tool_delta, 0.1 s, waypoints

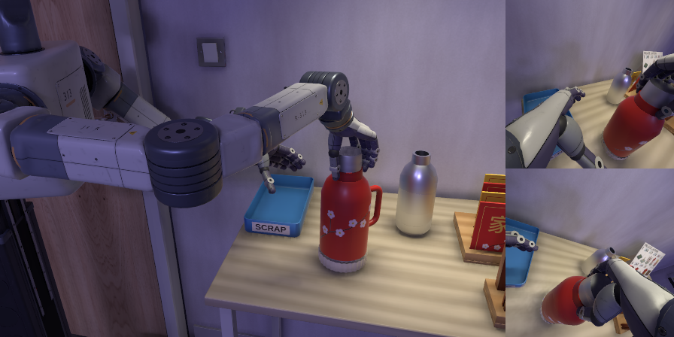R 182 411 849, 0 100 -1, 72 1 70, 55, tips 15 12 124, 20 82 125, 4 83 126, -13 75 121, -28 78 110. L 65 464 918, 64 67 -38, -51 0 -86, 96, tips 15 30 113, 21 -123 113, 4 -123 114, -12 -124 111, -29 -119 90. Base. Camera 1430, -2 43 90, 100 5 0

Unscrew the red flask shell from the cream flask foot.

R500500496500501549484t503545486i500473494m501485497r501495499l500500500 L500501499500500500499t500500499i500500500m500499499r500500500l500499499 B500500500
